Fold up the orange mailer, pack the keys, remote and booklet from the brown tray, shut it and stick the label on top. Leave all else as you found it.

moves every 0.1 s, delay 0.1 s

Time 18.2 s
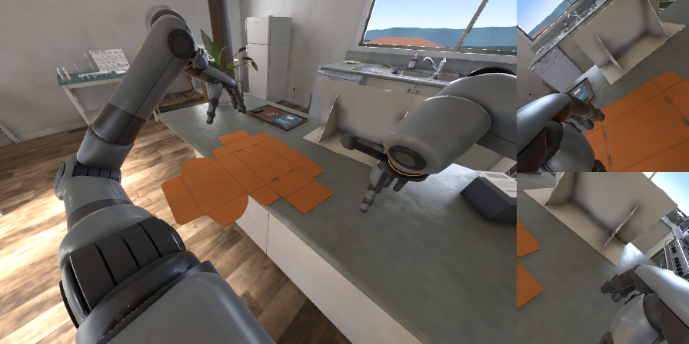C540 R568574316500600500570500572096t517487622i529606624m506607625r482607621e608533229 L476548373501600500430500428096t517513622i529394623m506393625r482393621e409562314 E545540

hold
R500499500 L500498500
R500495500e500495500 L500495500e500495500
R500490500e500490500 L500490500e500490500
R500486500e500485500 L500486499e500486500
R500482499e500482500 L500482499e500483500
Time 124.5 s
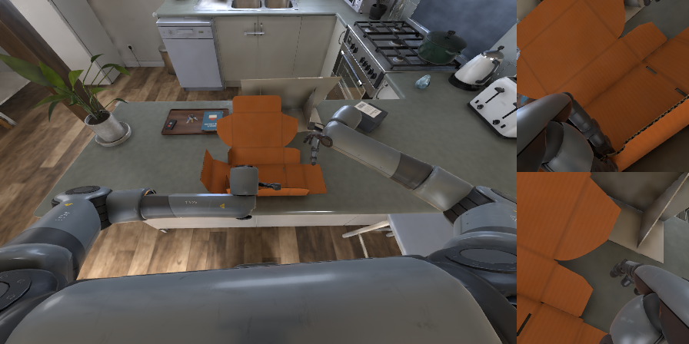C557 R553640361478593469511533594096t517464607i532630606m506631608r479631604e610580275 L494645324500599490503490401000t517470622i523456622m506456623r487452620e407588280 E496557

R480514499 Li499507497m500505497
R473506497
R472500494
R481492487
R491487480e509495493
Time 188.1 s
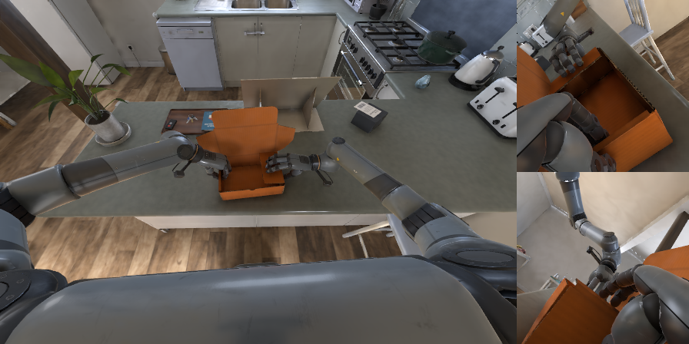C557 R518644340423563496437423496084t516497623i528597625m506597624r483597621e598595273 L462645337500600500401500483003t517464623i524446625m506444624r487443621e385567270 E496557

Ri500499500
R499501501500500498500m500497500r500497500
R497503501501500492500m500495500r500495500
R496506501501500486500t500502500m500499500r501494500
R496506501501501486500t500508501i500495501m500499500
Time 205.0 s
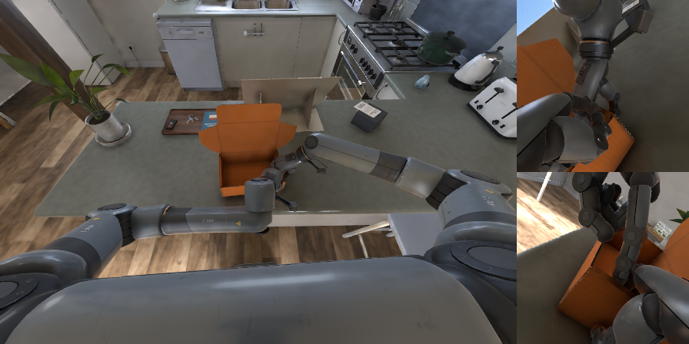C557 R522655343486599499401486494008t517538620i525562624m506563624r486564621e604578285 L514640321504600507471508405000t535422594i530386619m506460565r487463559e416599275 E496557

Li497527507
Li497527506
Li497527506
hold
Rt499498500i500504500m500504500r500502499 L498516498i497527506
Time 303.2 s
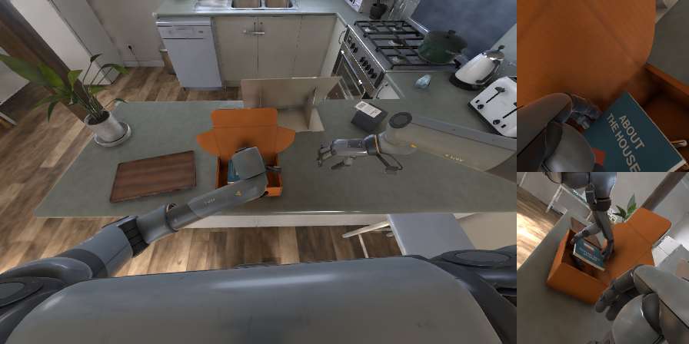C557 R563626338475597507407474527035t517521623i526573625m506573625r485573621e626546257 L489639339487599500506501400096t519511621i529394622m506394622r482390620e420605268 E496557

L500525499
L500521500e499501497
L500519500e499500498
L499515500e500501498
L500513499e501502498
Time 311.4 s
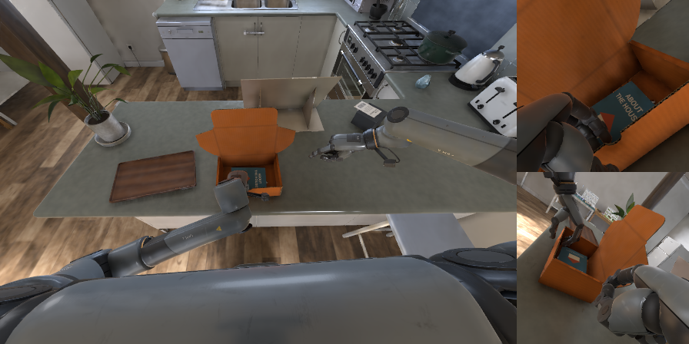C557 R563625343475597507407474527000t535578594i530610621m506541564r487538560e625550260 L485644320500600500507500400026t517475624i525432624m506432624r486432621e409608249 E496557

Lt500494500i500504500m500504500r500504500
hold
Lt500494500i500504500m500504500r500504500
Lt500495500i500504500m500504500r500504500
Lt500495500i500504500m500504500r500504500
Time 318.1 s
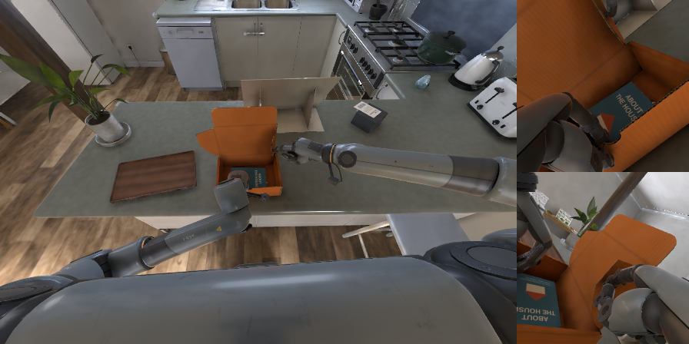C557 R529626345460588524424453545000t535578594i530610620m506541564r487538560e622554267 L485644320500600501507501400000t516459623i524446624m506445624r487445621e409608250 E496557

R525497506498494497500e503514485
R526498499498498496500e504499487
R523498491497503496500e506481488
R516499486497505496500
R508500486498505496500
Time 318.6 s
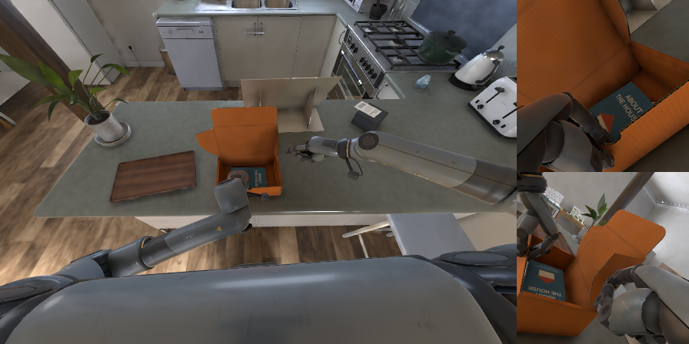C557 R542625343465592518419460543000t535578594i530610620m506541564r487538560e625555259 L485644320500600501507501400000t516459623i524446624m506445624r487445621e409608249 E496557

R503501487498505497500
R503500488498505497500
R506501489498506497500
R504500487498505498500
R500499487499504499500e502497488
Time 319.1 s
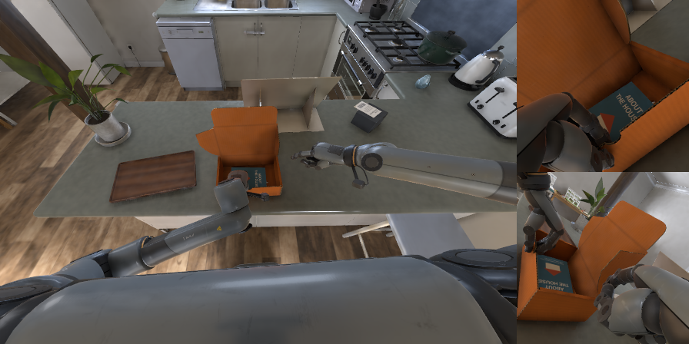C557 R546625336473595518421467553000t535578594i530610620m506541564r487538560e626542256 L485644320500600501507501400000t516459623i524446624m506445624r487445621e409608250 E496557

R500500487499504498500e504510481
R499500485498504498500e504513479
R502500486499505498500e503509480
R502501489499505498500e502508483
R502501489499505498500
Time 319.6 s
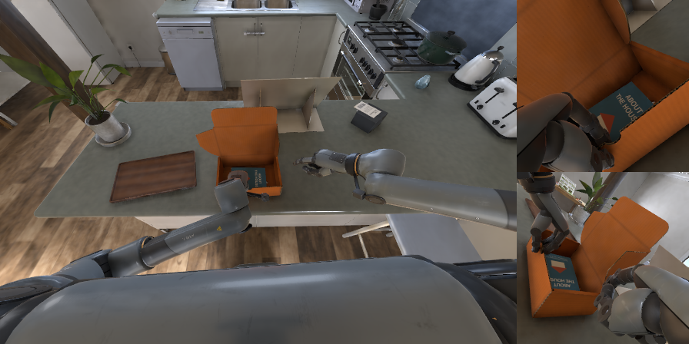C557 R547625328477596517425472559000t535578594i530610620m506541564r487538560e627544248 L485644321500600501507501400000t516459623i524446624m506445624r487445621e409608250 E496557

R502500493499503499500
hold
hold
R500501501
hold
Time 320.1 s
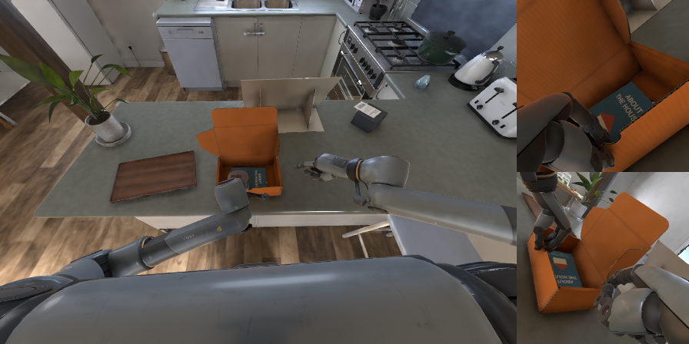C557 R547625325480596517427474563000t535578594i530610620m506541564r487538560e628546243 L485644320500600501507501400000t516459623i524446624m506445624r487445621e409608250 E496557

Lt506472487i499515493m500508496r500505498
L501502500t502492497i500505498m500502499r500501499
L501499499499499500500t500501500i500499500m500499500r500499500
Lt500501500i500499500m500499500r500499500
L501495500t500501500i500498500m500498500r500498500
R500499499 L501480500t500501500i500498500m500498500r500497500
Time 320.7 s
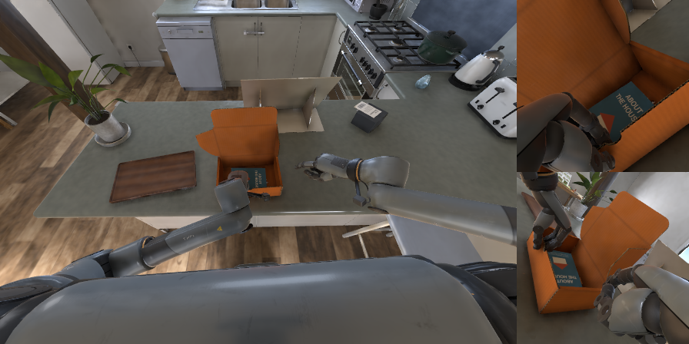C557 R547626325480597517427474563000t535578594i530610620m506541564r487538560e628546242 L485644320500600500507500400001t516461624i524444624m506444624r487444621e410608249 E496557

L498466499501501500500t500507500i501494500m500494500r499494500e498497510
L490464498502506500500t501514499i501489500m500489500r499490500
L481471497502510499500t501515499i501488500m500488500r499490500
L474482496502514498500t500510500i501492500m500492500r499492500
L470492495503516498500t500504500
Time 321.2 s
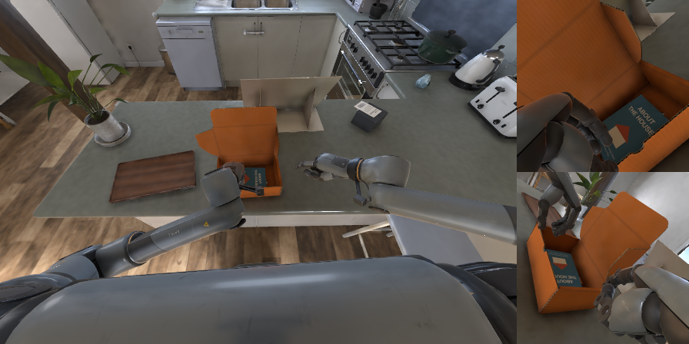C557 R547625325480596517427474563000t535578594i530610620m506541564r487538560e627545242 L481629319501600502500502400023t517473623i525434624m506433624r486434621e404605250 E496557

L469497495504516499500
L471498495504516499500
L478498496503513499500
L487498498502509498500e490488477
L489498499502508499500e513518464
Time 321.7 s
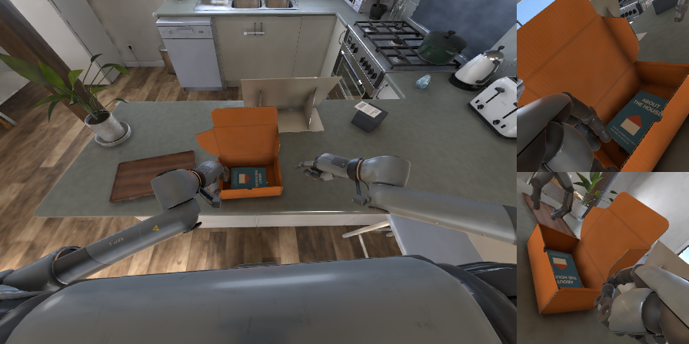C557 R548625325480597517427474563000t535578594i530610620m506541564r487538560e628545243 L466626317505600508471509405030t517477623i526430624m506430624r485430621e385588236 E496557

L489498499502508499500e544549449
L486497499503507500500e572560446
L483498498503507500500e585552455
L483499498502507500500e579535473
L484500498502508501500e564522487
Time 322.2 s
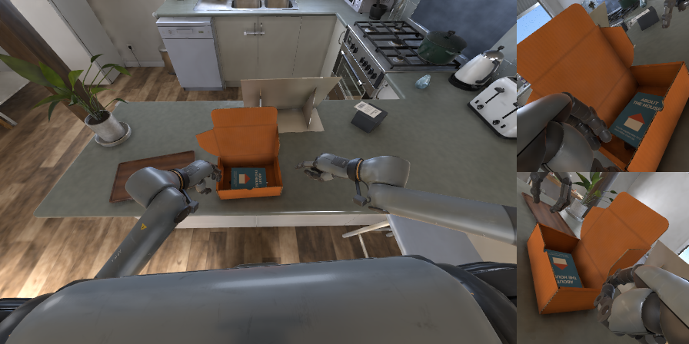C557 R547625325480597517427474563000t535578594i530610620m506541564r487538560e628545243 L459625317509599511457513411030t517477623i526430624m506430624r485430621e411609213 E496557

L481500498502510501500e544512497
L474499497503514500500e514504501
L470498496504517499500e489498503
L469497495504517499500
L476497497503513499500
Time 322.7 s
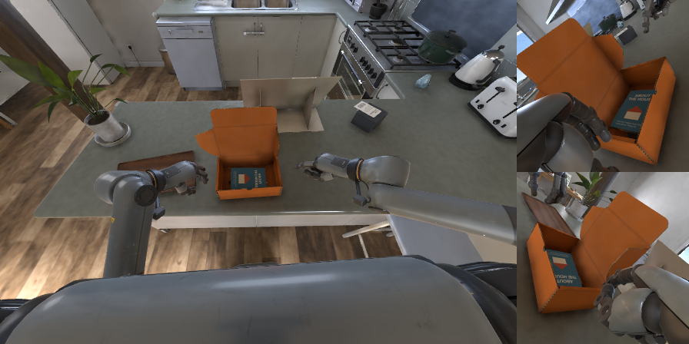C557 R547625325480596517427474563000t535578594i530610620m506541564r487538560e628545242 L447625314512598514438518423030t517477623i526430624m506430624r485430621e427615209 E496557

L489498499
hold
hold
hold
hold
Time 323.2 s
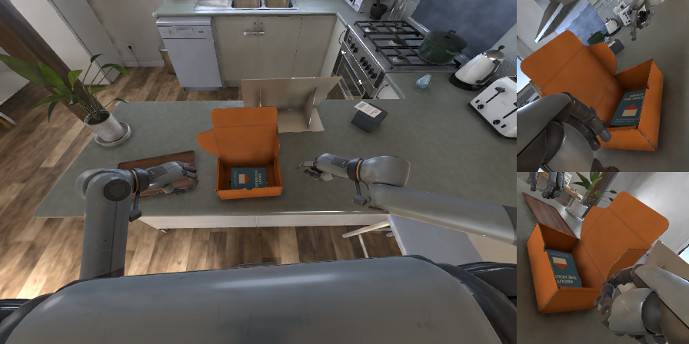C557 R547625325480597517427474563000t535578594i530610620m506541564r487538560e628545242 L441624313515598515430521432030t517477623i526430624m506430624r485430621e422614210 E496557

hold
Rt500493508i500499501m500499505
Rt497473523i500498502m500500524r501497514
Rt490438531i500496503m500527552r500510545
Rt485427522m500560554r497547560
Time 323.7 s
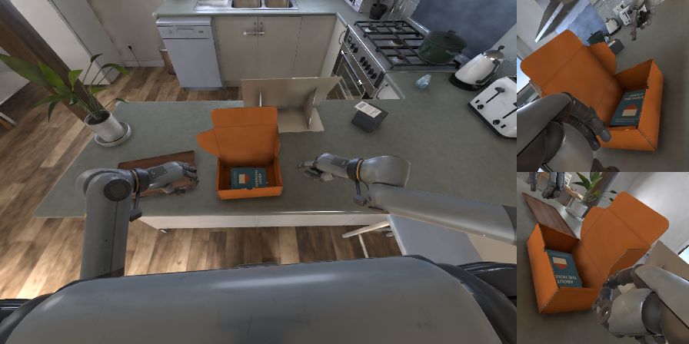C557 R547625325480597517427474563000t535570603i530610621m506539572r487536562e628545243 L441624314515598515430521431030t517477623i526430624m506430624r485430621e422614210 E496557

Rt485438507m500558535r495564547
Rt489461496m500539510r495559518
Rm500520499r497531500
Rr499514497
hold
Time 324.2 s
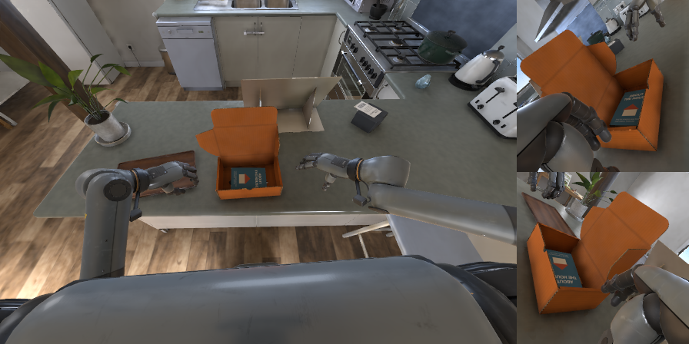C557 R547625325480597517427474563096t517490623i529607623m506601626r483601622e628545243 L441624314515598515430521431030t517477623i526430624m506430624r485430621e422614210 E496557

Li500499500
Lt515493501i501489501m500495502r500499501
Lt539476494i503467497m500477504r499487502
Lt550456478i506445486m500446497r496461499
Lt537442462i506442474m500432482r495445489
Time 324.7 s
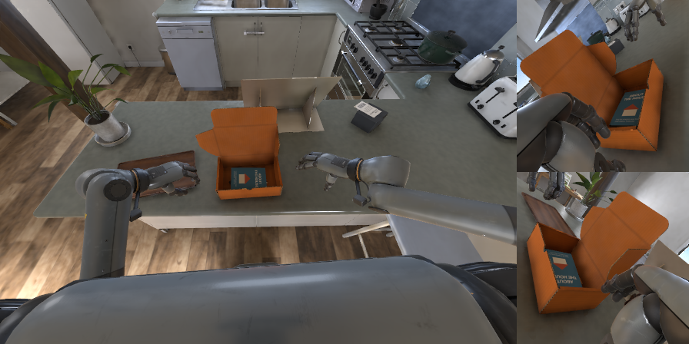C557 R547625325480597517427474563096t517487622i529607623m506607624r482607621e628545243 L441624314515598515430521431034t533470624i527418625m506423627r485427622e422614210 E496557

Lt504440456i504461476m500444476r494441474
Li502482485m500474484
Lt491484488i500497497m500490491r499490492
Lt494498501i499504505m500503502r500501501
Lt495508510i498513512m500549519r502523515
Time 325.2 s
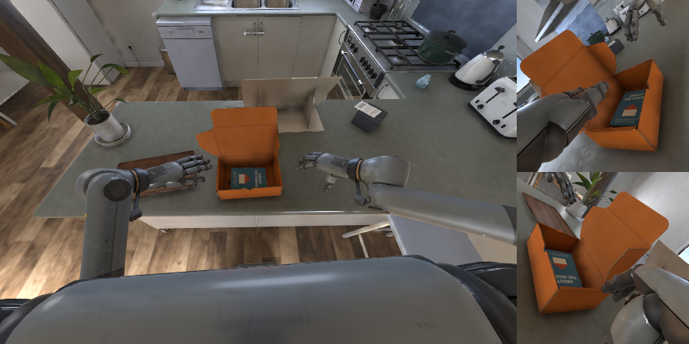C557 R547625325480597517427474563096t517487622i529607623m506607624r482607621e628545243 L441624314515598515430521431027t562399575i533360599m506352607r478359600e422614210 E496557

Lt488514515i498518514m500597500r507574512
Lt479519515i498518513m500597460r508598475
Lt479516510i499513508m500559443r506575443
Lt486508504i499510505
Lt494505502i499509504
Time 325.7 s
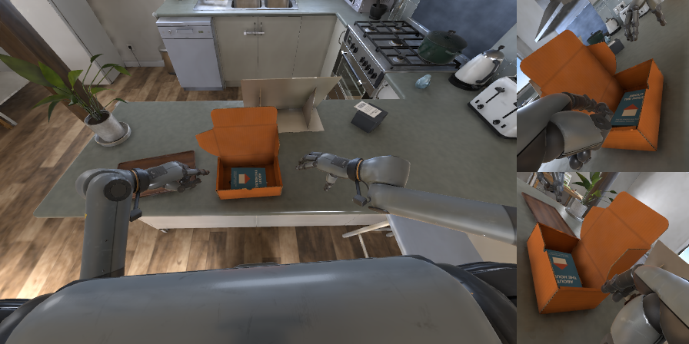C557 R547625325480597517427474563096t517487622i529607623m506607624r482607621e628545243 L441624314515598515430521431000t543418593i530381617m506458582r487460587e422614210 E496557

Lt497502501m500500493r500499493
Lt498502500
Lt499501501
Lt500501500
R491501499499504499500t500512502i499495502m500494500r501494500 L491502506500504500500
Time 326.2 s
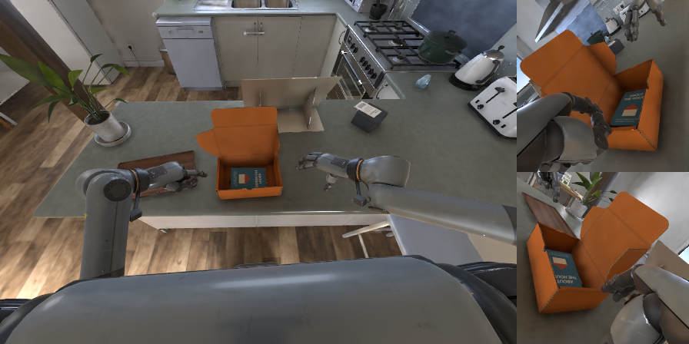C557 R547625325480597517427474563096t517487622i529607623m506607624r482607621e628545243 L441624314515598515430521431000t535422595i530390621m506460565r487462560e422614210 E496557

R476501499497511498500t500517502i499489502m500488500r501488500 L476503517500510499500t500500499
R465500499496515497500t500516501i499489501m500488500r501488500 L465503526501514498500
R462500499495516497500t500511500i499489500m500488500r501488500 L460504529501515498500
R461500499495516497500t500511500i499491499m500488500r501488500 L460504529501515498500
R462500499495516497500t500514500i499489500m500488500r501488500 L462503528502515498500e479489543
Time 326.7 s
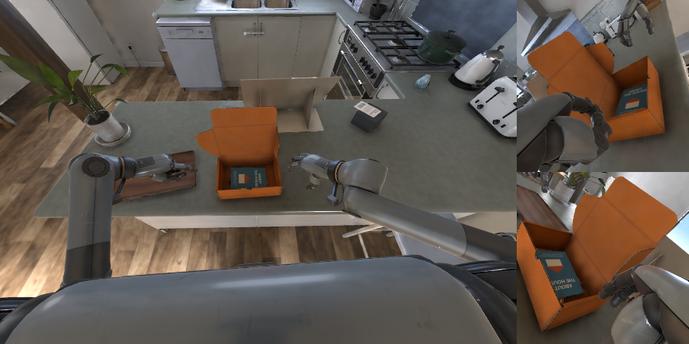C557 R535626324487598514440481578072t517505624i528594625m506594624r483593621e623573240 L428625323520597512419523446000t535423594i530390621m506460565r487462560e412612225 E496557

R464501498496516498500t500515500i499489500m500488500r501488500 L471502520502511499500
R464501497496517498500t500512500i499488500m500488500r501488500 L486500509501505500500
R464500497495516497500t500509500i499488500m500488500r501488500e456539530
R463500497495516497500t500501500i499488500m500489500r501493500e452532532
R463502498495516497500t500502500i499495500m500495500r500495500e449527529
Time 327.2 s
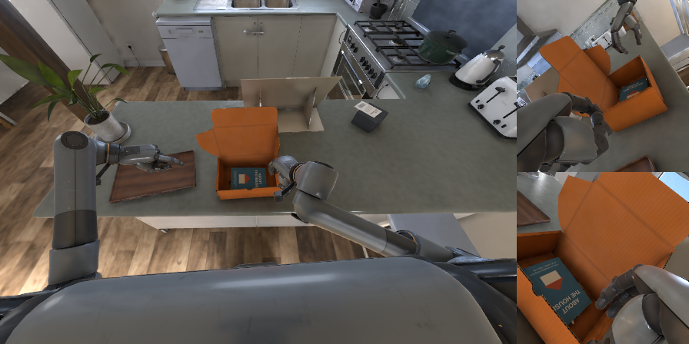C557 R515626323494600508467491594036t517523624i526576625m506575625r485574621e602601252 L416626331524596511412526460000t535423594i530390621m506460565r487462560e405608238 E496557

R462504499495516497500t500499500m500501500r500497500e447523526
R469510499496513498500t501510498i500495499m500498499e458515517 L500501501
R482520498497508499500t500502500i500497500m500498500
R493526498499503499500t500508498i500495499m500497499
R499525499t499497500i500501500m500499500
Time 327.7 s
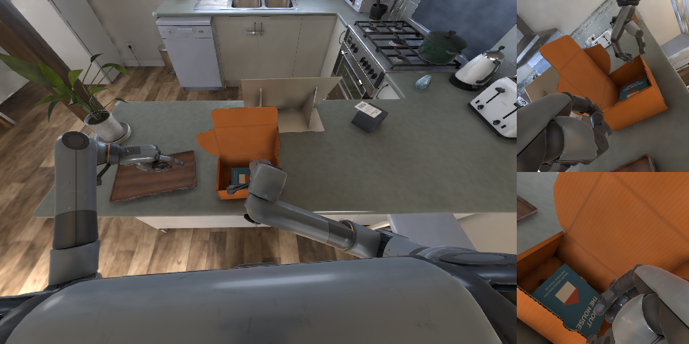C557 R498631321500600500492500600023t517529623i525567624m506569624r485569621e580612262 L416627331524596511412526460000t535423594i530390621m506460565r487462560e406608238 E496557

R501523500t500497500i500501500
R501522500m500500501
R500516500t500498501
hold
R500501500
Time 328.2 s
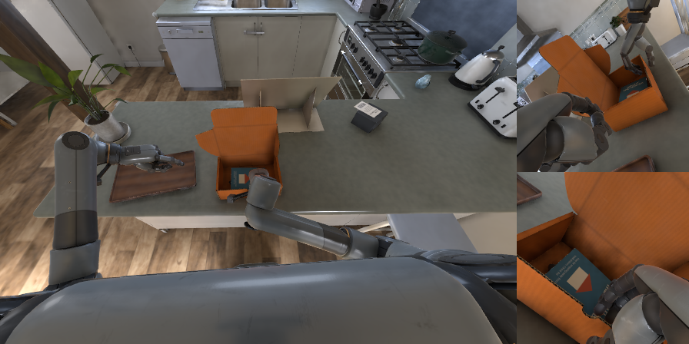C557 R497643321500600500492500600026t517526623i525568624m506568625r485569621e580612259 L416626331524597511412526460000t535423594i530390621m506460565r487462560e405608238 E496557

hold
hold
Rt500506500i500496500m500495500r500495500
hold
Ri500496500m500495500r500495500
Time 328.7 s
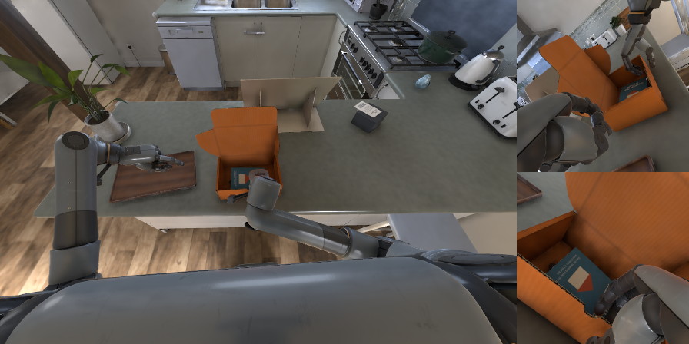C557 R497644321500600500492500600024t517527624i525567625m506567625r486568621e580612259 L416626331524597511412526460000t535423594i530390621m506460565r487462560e405608238 E496557

Rt500505500i500496500m500494500r500495500
Rt500505500i500496500m500495500r500495500
Rt500505500i500495500m500494500r500495500
Rt500505500i500495500m500494500r500495500
Rt500505500i500495500m500494500r500495500
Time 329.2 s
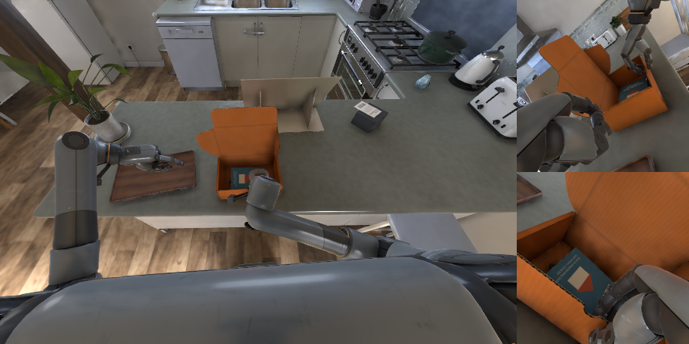C557 R497644321500600500492500600008t517535624i525560625m506558625r486559621e580612259 L416626331524597511412526460000t535423594i530390621m506460565r487462560e405608238 E496557

Rt500501500i500495500m500495500r500495500
Rt500500499i500495500r500495500
R500500500t500502499m500498499r500496500
Rt502518494i499493497m500495497r500495499
Rt504532486i499486493m500491495r500496498
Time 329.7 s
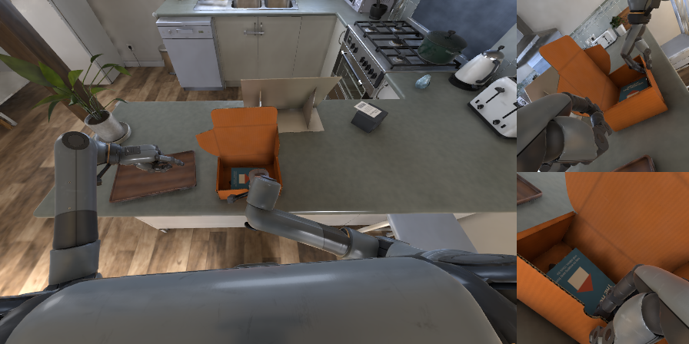C557 R497644321500600500492500600001t517536624i524554625m506553626r487553621e580612259 L416626331524597511412526460000t535423594i530390621m506460565r487462560e405608238 E496557

Rt506541477i498481489m500488493r500494497
R500500500t506539478r501493497
R500502500m500487493
R500503500
R501505500
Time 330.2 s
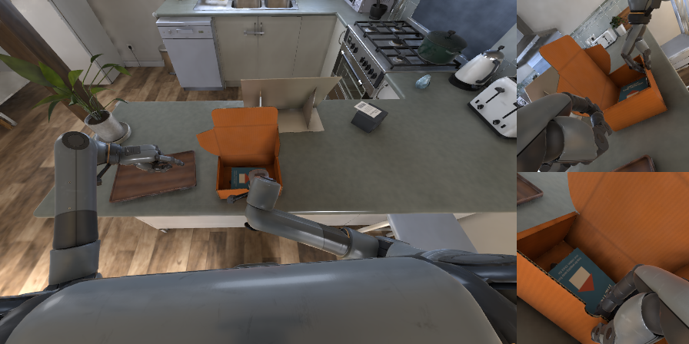C557 R497644321500600501492500600000t516540623i524553624m506553625r487552621e580612259 L416626331524597511412526460000t535423594i530390621m506460565r487462560e405608238 E496557

R501506500t507538479
R501506500499501500500
hold
hold
L501498522499502500500
L501497543499504500500
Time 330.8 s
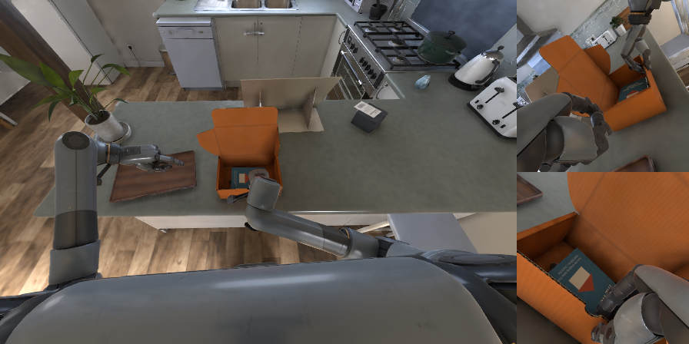C557 R497644322500600501492499600000t516540623i524552624m506553625r487552621e580613259 L416626332524596511412526460000t535423594i530390621m506460565r487462560e405608238 E496557

L501496553500504500500
L502496551501504500500
L508496543501503500500
L516497533501502500500
L526498514501500500500
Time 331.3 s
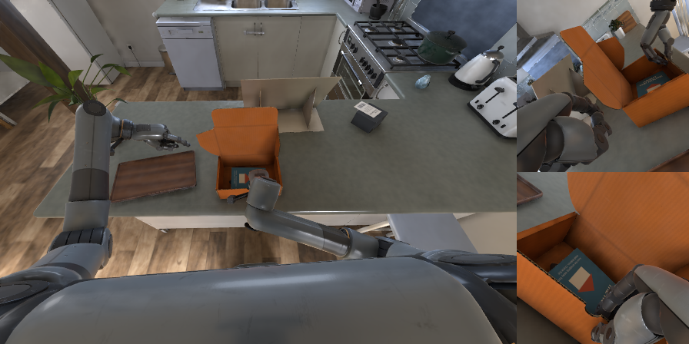C557 R497644321500600501492499600000t516540623i524553624m506553625r487552621e580612259 L418625355525596509410527467000t535423594i530390621m506460565r487462560e405599263 E496557

L531500495501498499500
L524501481501497498500
Rt508538479r501492496 L514501475501497498500
L509503473501495497500
L509504474502494496500e510518465
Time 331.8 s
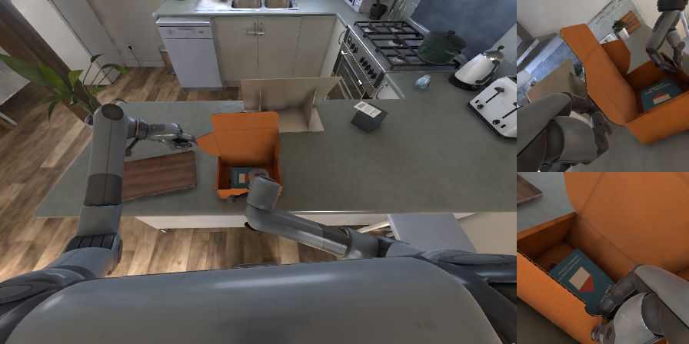C557 R497644322500600501492499600000t516540623i524553624m506553625r487552621e580613259 L430624353527596511411529464000t535423594i529390621m506460565r487462560e408605258 E496557

L513504475502493495500
L517505477502493495500
L521505481502493495500i500498499
L525504486503492494500i500497498
L527503491504491494500i500496498
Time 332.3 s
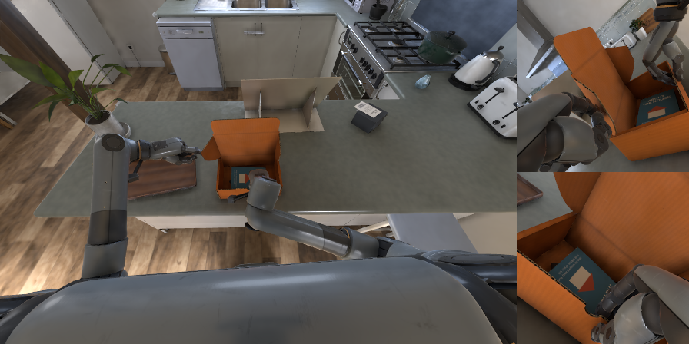C557 R497644322500600501492499600000t516540623i524552624m506553625r487552621e580612259 L438626340532593519420538453000t535423594i529393622m506460565r487462560e415613239 E496557

L528502496504491494500
L529501502504490493500i501495499
L528501508505489493500e523506485
L527503512506489494500e515503487
L524504515506490494500e508501491
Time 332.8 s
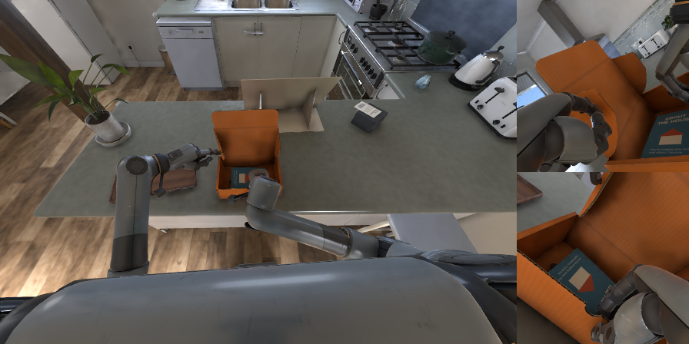C557 R497644322500600501492499600000t516540623i524553624m506553625r487552621e580612259 L452627339538586533436550442000t535423594i530390621m506460565r487462560e428618227 E496557

L517504518505492495500i500497499e500500498
L511504520504493497500e494499504
L508504520503494498500i500497499e494499507
L506504518503495498500i500497498e501500508
L504502512e503501505
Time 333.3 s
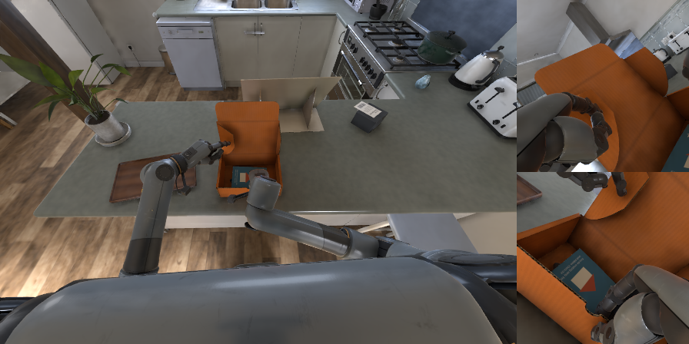C557 R497644322500600501492499600000t517540623i524553624m506553625r487552621e580612259 L460629349538580546449560438000t535423594i530387620m506460565r487462560e428618226 E496557

hold
Li500501500
Li500502500
hold
hold
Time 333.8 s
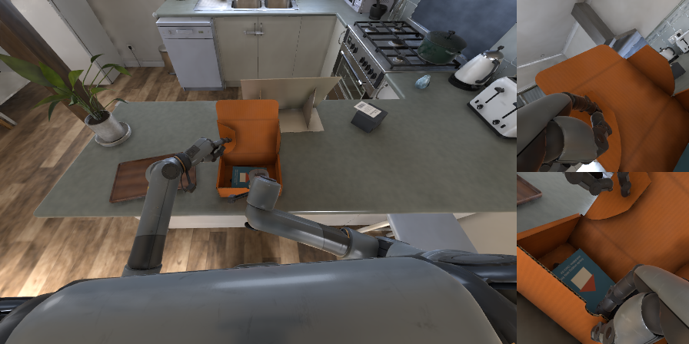C557 R497644322500600501492499600000t517540623i524553624m506553625r487552621e580612259 L461629352538579549451562438000t535423594i530388619m506460565r487462560e429618228 E496557

hold
Li500499500
hold
L499501499i500500501
L496499487497503502500i500502501
L491497475495508504500
L484496475494511505500i500503502
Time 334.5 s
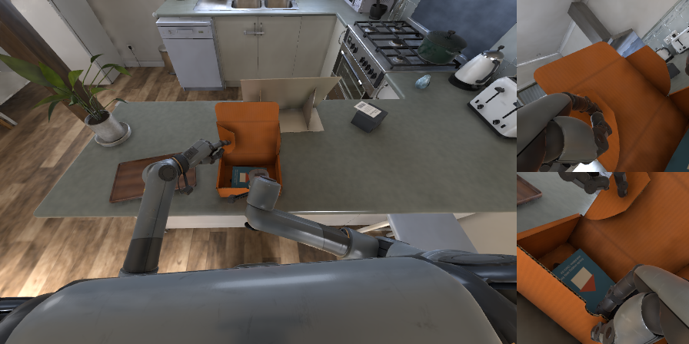C557 R497644322500600501492499600000t517540623i524553624m506553625r487552621e580613259 L460629347538581545448559438000t535423594i530389620m506460565r487462560e427618226 E496557

L479496480494512506500i500502501
L474496488494513507500
L470496494493513507500
L469496499494511506500i500499499
L470496501496507504500i500498499e483491514
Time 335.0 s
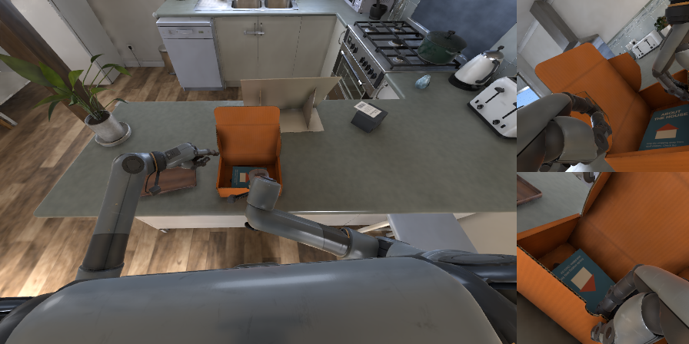C557 R497644322500600501492499600000t517540623i524553624m506553625r487552621e580612259 L447627338536589528429546446000t535423594i529392621m506460565r487462560e412612227 E496557

L474498494497501504500
L479499484496496505500
L487500472495492505500
L495501463494488506500
L498501459494486507500
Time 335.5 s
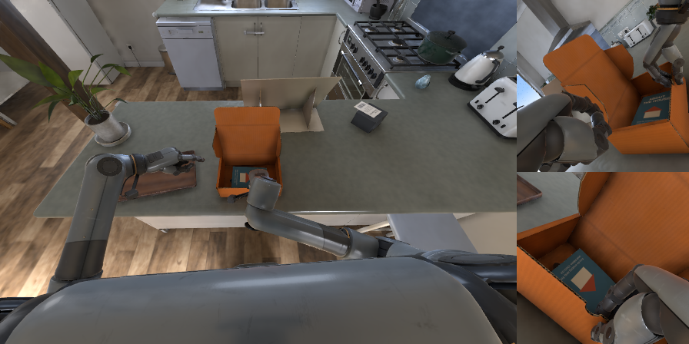C557 R497644322500600501492499600000t517540623i524553624m506553625r487552621e580612259 L435626329527594522428535440000t535423594i530390620m506460565r487462560e406608222 E496557

L499500462495487506500
L499500477497492503500
L500500493499497501500
hold
hold
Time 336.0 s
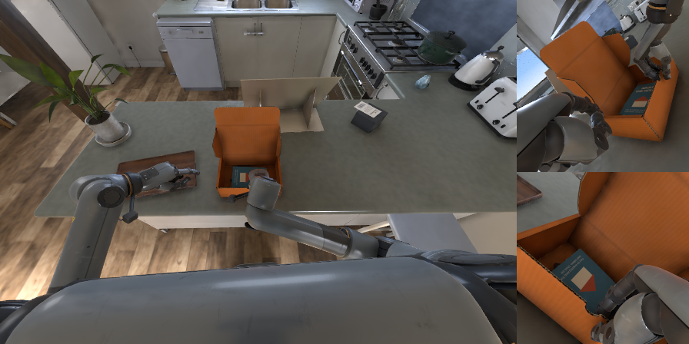C557 R497644322500600501492499600000t517540623i524553624m506553625r487552621e580612259 L434626316517596520437526427000t535423594i530390620m506460565r487462560e409606204 E496557

hold
hold
L500500502
L500501502
hold
Ri498481491r501492496
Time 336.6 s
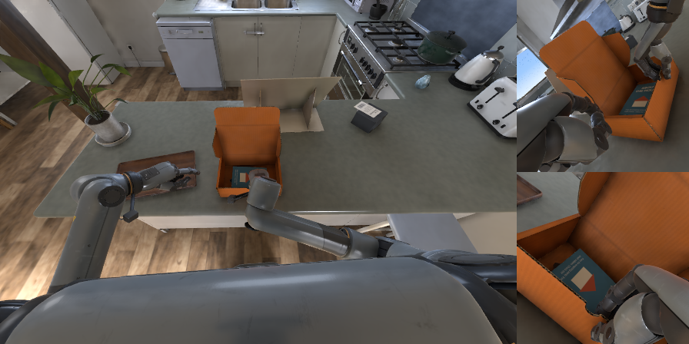C557 R497644322500600501492499600000t517540623i524553624m506553625r487552621e580612259 L434626316517597520437526427000t535423594i530390620m506460565r487462560e409606205 E496557

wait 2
R500508499 L500500514501506498500e496504518
R500509499 L500500527503512496500e490506535
R500510500 L499500533503513496500
L499500533503513496500
Rt506538478i498480489r500496498 L499500533504514495500
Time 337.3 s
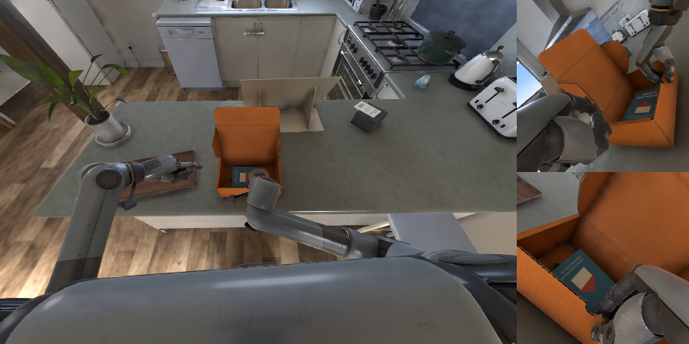C557 R497644322500600501492499600000t517540623i524553624m506552624r487551620e580613259 L435626325524595520429531437000t535423594i530390620m506460565r487462560e405607217 E496557

L501500532504513495500
L509500528503508496500
L518501523502503497500
R501509499 L524503511502498497500
L526504500503494496500
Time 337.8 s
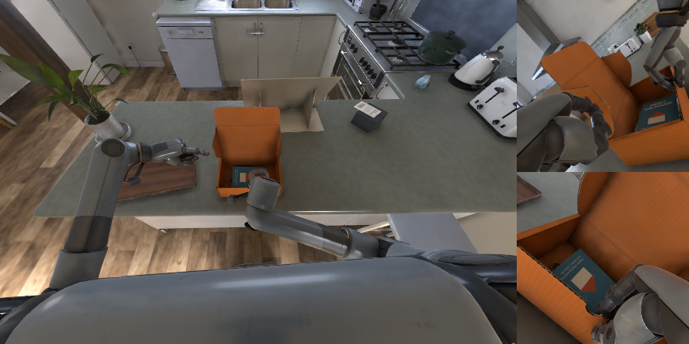C557 R497644322500600501492499600000t516540623i524553624m506552625r487552620e580613259 L439626341535591520421541454000t535423594i530390620m506460565r487462560e404608236 E496557

L526504497504491495500
L527503500504490494500
L526503506505489494500
L524503511505489494500
L519503514504491495500i500499500e525510496
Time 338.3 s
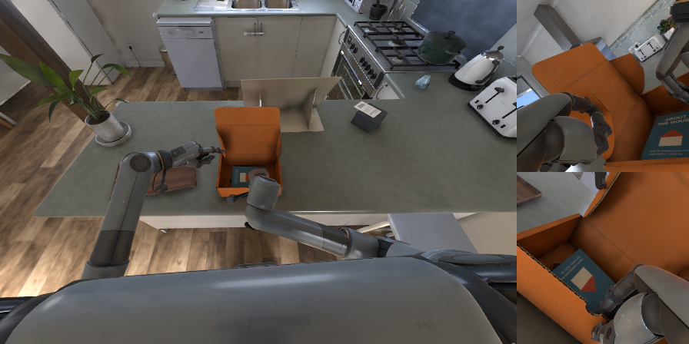C557 R497644322500600501492499600000t516540623i524553624m506553625r487552621e580613259 L454627342539586533434551445000t535423594i529391621m506460565r487462560e414613229 E496557

L514503517504492496500
L510503519504494497500i500498500
L507504520503495498500
L505503520502495498500
L504504518502496498500i500497499
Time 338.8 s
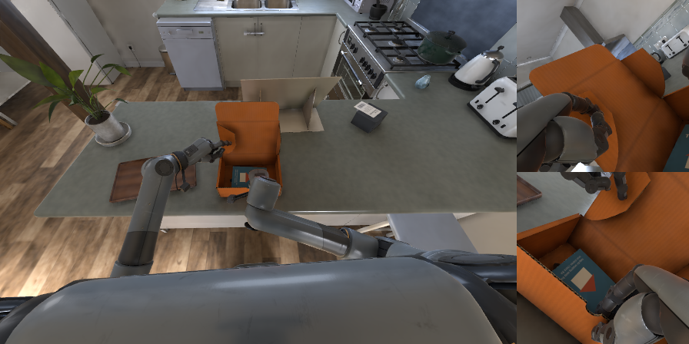C557 R497644322500600501492499600000t516540623i524553624m506553625r487552621e580613259 L461629351540580544445560441000t535423594i529391621m506460565r487462560e424617230 E496557

L503503512i500498499
L501501505
L500501502500499500500
Li500497499
hold
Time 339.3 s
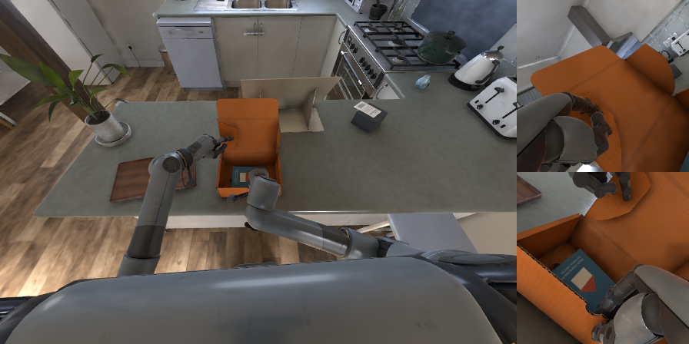C557 R497644322500600501492499600000t516540623i524553624m506553625r487552621e580613259 L462630356540579547449562440000t535423594i529390621m506460565r487462560e426618233 E496557

hold
Li500497498
L499500499499500500500
L495499487497503502500
L490498474496507504500i500500499
L486497471495509504500i500501500
